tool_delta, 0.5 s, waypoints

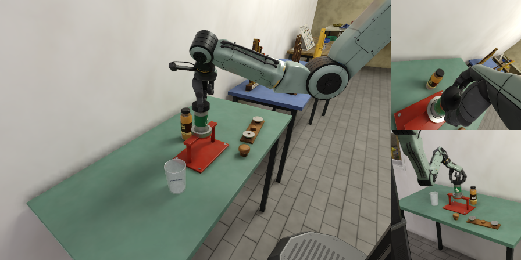R 11 343 764, 0 100 0, 8 0 100, 63, tips 19 14 149, 31 96 150, 8 96 150, -13 52 68. Camera 1401, -2 52 86, 100 3 0

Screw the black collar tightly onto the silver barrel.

R500501500499499534485t502510499i500495499m500497500r500500500
